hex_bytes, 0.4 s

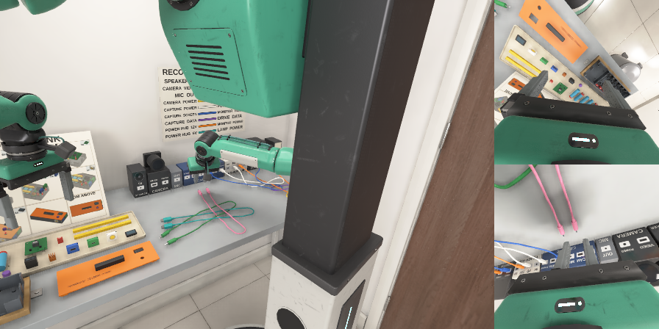R -159 478 967, -20 87 45, -91 0 -41, 26. L -423 336 507, 0 100 0, -36 0 -93, 110. Base. Camera 548, 2 39 92, 100 -5 0

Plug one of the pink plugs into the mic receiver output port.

91480B9E37F68027E7C42800800800800800800000800800800
